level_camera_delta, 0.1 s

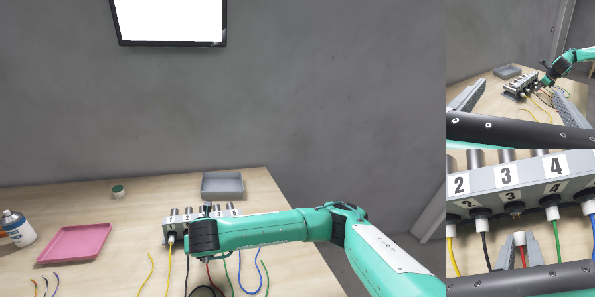R -58 563 386, -6 87 50, 99 -1 14, 18. L -443 320 211, 75 7 66, 65 10 -75, 110. Base. Camera 1450, 0 46 89, 100 0 0

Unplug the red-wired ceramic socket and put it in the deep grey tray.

R500497500500500500482 L500500500500500500500 B500500500
